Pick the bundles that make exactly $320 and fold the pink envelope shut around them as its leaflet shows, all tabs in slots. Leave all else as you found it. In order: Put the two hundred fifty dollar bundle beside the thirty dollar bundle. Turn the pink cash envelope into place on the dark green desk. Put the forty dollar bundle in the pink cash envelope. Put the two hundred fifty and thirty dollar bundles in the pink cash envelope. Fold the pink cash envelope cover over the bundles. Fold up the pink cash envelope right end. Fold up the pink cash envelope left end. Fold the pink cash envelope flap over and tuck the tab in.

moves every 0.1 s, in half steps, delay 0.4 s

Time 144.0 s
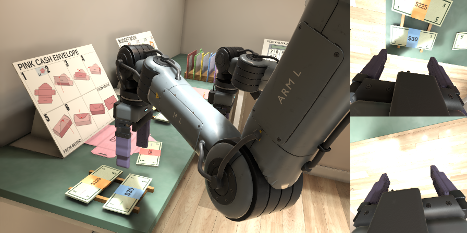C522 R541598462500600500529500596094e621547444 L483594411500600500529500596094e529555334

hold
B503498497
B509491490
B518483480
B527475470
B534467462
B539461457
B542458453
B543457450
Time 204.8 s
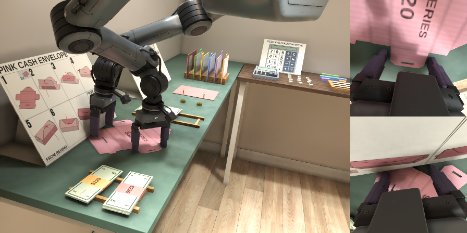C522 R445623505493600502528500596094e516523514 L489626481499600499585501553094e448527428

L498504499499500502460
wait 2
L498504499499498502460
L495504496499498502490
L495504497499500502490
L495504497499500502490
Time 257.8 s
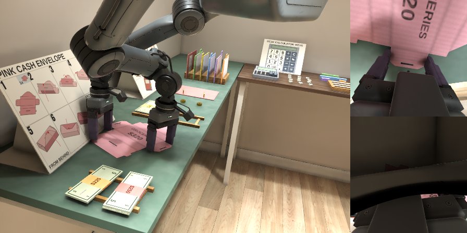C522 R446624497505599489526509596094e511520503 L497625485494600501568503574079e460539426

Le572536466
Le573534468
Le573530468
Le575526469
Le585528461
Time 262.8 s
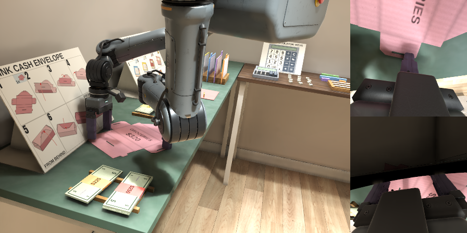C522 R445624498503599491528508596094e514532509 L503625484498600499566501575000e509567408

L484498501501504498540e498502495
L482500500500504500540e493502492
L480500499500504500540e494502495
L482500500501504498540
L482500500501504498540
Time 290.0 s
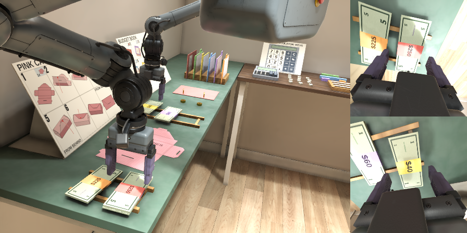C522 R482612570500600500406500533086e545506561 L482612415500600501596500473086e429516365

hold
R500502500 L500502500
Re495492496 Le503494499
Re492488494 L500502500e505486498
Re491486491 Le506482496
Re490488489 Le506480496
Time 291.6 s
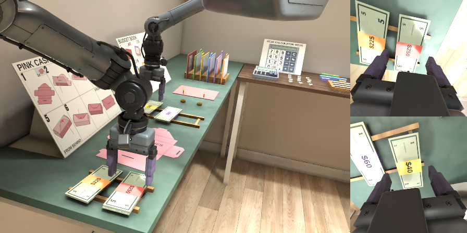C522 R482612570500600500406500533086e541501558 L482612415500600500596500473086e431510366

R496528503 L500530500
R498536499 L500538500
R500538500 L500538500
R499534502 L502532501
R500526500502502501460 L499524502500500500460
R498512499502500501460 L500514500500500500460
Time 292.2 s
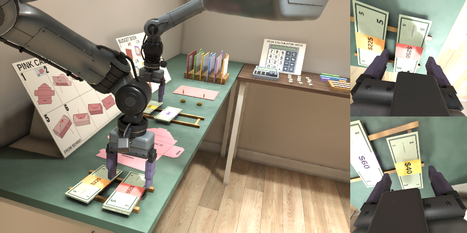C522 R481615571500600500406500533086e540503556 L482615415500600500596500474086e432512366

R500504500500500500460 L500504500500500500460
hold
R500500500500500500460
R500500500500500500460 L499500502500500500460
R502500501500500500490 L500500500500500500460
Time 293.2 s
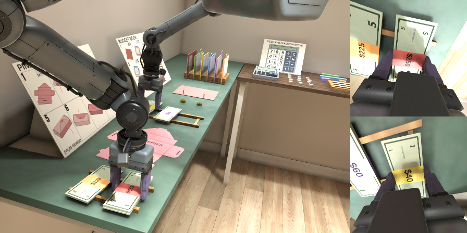C522 R481623571500600500406500534065e537508552 L482623415500600500596500473065e433515367

R520458467500532500500 L502458547500474500500e489504546
R533478449500548500500 L505480578500458500500e493524583
R541496438498562499500 L503500606500442500500
R546506431498568499500 L504510617498436499500
R543506429500570500500e543518507 L507510616498434499500
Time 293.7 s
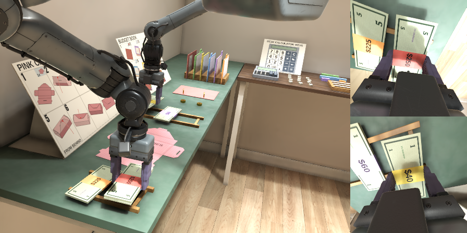C522 R482615569500600501408499539065e542504557 L482616417500600501597500478065e432513367

R543506429500570500500 L506510618500434500500
R543506429498570499500 L504510617500436500500
R545506429498570499500 L504510617500436500500
R545506429500570500500 L505508615501436503500e539518590
R545506429500570500500 L504508613501436503500e543512587
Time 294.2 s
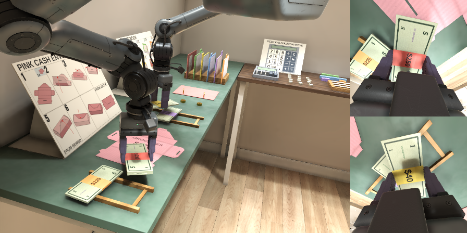C522 R493613552500600501444499583065e556506561 L483615445500600500595500530065e434523393

R544506432500568500500 L503508606502442501500e545508577
R536504444498556499500 L502506579500456500500
R525504457498542499500 L501504549502472501500
R514502476500522500500 L500502524502486501500
R503500493500506500500
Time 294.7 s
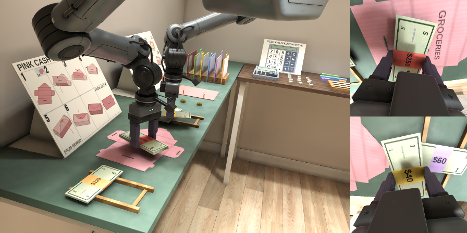C522 R505615532500600501508499600065e566514560 L484617477500600500560500580065e445529418

R499500502
hold
L500502500
L500514500
L499528502
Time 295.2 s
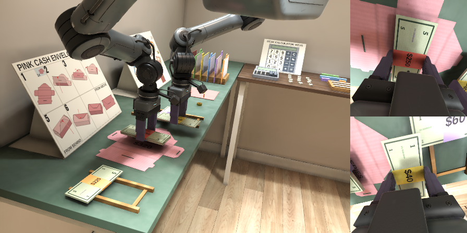C522 R511615523501600500539499592065e569518558 L485619490500600500539500592065e451530427

L500532500
L500526500500500500518
L500514500
hold
hold
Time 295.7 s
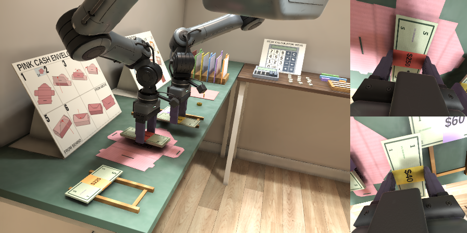C522 R511615523501600500539499592065e569518558 L484622490500600500539500592065e452531427

hold
hold
L500498500
L500486500
L500470500500500500487
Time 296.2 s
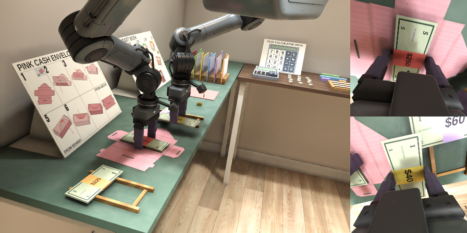C522 R511615523501600500539500592065e569518558 L484625490500600500539500592083e453532427

L495456497500504500500
L490452489500514500500
L478470472500536500500
R497500496 L466490455500558500500e456476466
R488502483 L460500445500568500500e453472460
R473502467 L458500444498570499500
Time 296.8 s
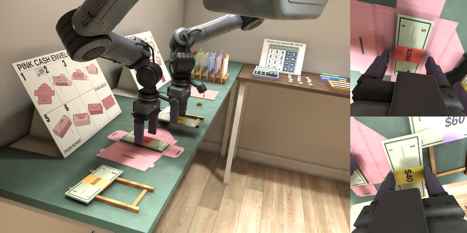C522 R511615523501600500539500592065e569518558 L484619489500600500540500592083e451530427

R457504446 L458502444498570499500
R442506430 L457502446500570500500
R436508421e420522455 L456502444500570500500
R435508418e419518448 L458500444500570500500
R435506422e425518444 L460502445500570500500
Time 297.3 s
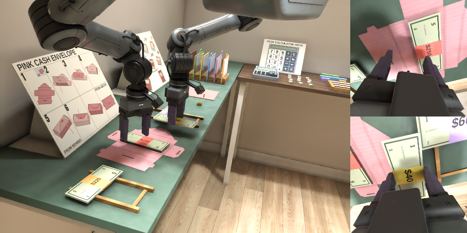C522 R508616519501600500539500592065e566520557 L475615478500600500581500559070e440524417

R443506429e436514445 L459502447500568500500
R457504446 L464502454500558500500
R472502466 L473500465500546500500
R489500486 L487502481500528500500
hold
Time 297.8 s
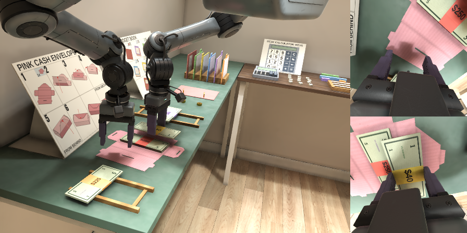C522 R491618498501600500539500592065e544526543 L464616462500600500600500495070e431516403

hold
R499500502
hold
hold
R500510500
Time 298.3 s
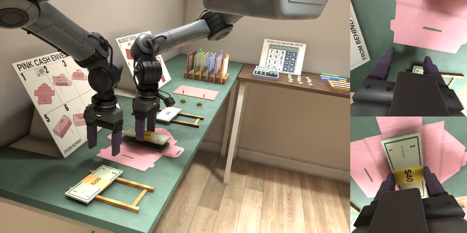C522 R485618490501600500539499592065e537527536 L458616454500600501592500460070e428512396

R502520501
R502522501
R500518500499500502518
R500510500
hold
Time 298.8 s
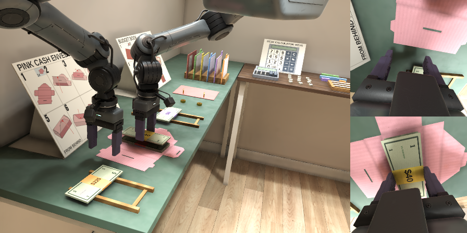C522 R484619490501600500539499592065e537528536 L458616454500600501592500461070e428512396

hold
hold
hold
R500498500 L501502498
R500486500 L509514491
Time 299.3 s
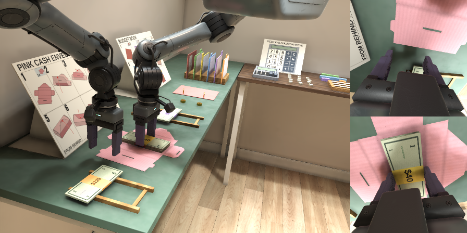C522 R485623490500600500539500592073e538529535 L458616454500600500592500461070e428512396

R500470500500500500460 L519528484
R502458505497500501460 L518536486
R505456513492500503460e508474535 L508540493
R511482532476500508500e553478561 L503532499
R518510551460500514500 L502520501
R526522561453500520500 L502510501
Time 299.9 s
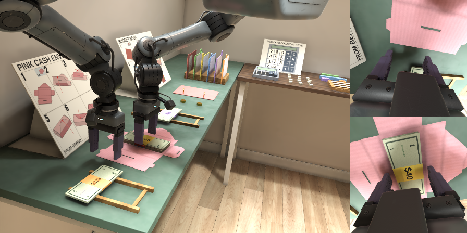C522 R485620490500600500539500592083e538528536 L460619453500600500592500461070e429513395

R523524560454500522500 L502506501
R514530544468500516460
R507538523485502508460
R502534505494502504466
R504524502
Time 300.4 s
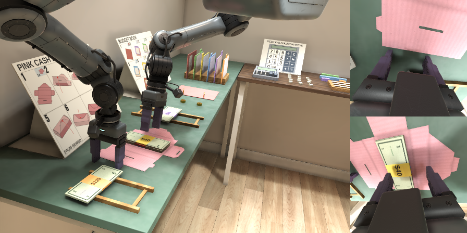C522 R488617500490596474538528588069e556524551 L461626452500600500592500461070e430517395

R502512501
hold
hold
R503510499 L503506504
R503512499 L504504506
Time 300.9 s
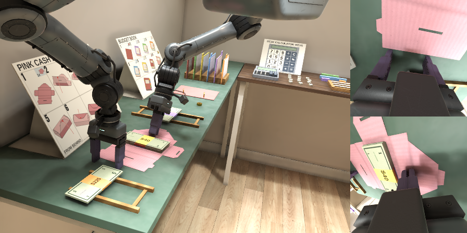C522 R490624506483590459536544582002e565526552 L461626452500600500592500461070e430517395

R503512499 L505504509e501500512
L507504512e500500513
L508504515
L506504512
L507504512
L507502512503498499500
L507496512512498494500
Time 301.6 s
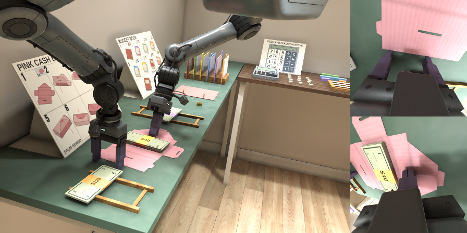C522 R490625506483590459536544582001e565526552 L461626452500600500592500461070e430516397

L507486514520500492500
L507474517525500490500
L508466520528500489500
L512462526528498489500
L515458534528498489500
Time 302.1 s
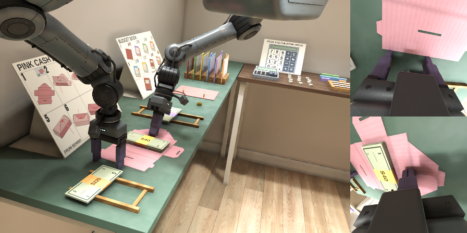C522 R490625506483590459536544582001e565526552 L461625453502600503592500461070e430516396

R503512499 L520458543522500491500
L521462548516500494500
L520466545
L518472542e494496535
L518484542496498500500e496500556
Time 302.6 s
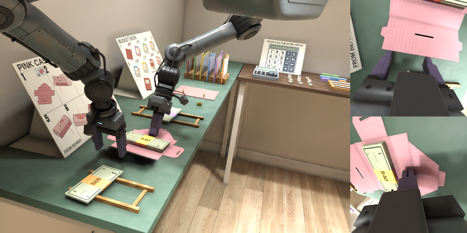C522 R490625506483590459536544582001e565526552 L463616457511596525592500461070e428511380

L518496542488494503500
L516508536482488505500
L516518527480484506500
L512520521480484504500
L512516521483488503500
